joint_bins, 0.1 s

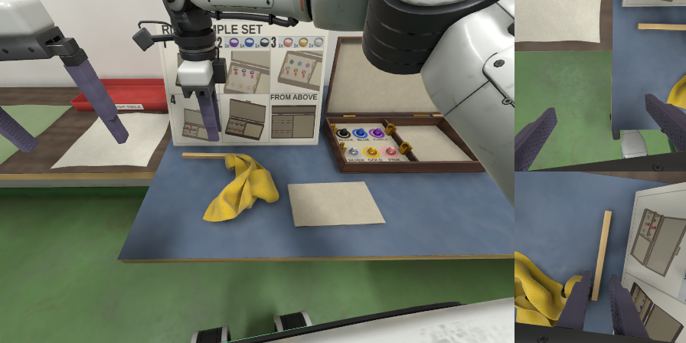R joints 114 -8 -116 47 -53 88 -32, 540 34 87, -1 0 -100, 99 -17 -1, 26. L joints 143 42 -124 97 -53 92 -136, 431 241 181, 0 0 -100, 0 -100 0, 128. Torso joints 209. Base. Head -9 49. Camera 147 -11 375, 65 -10 -75, -15 -99 0

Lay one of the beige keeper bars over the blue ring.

126 128 127 129 127 126 130 52 128 128 128 128 128 128 128 255 128 128 128 128 128 128
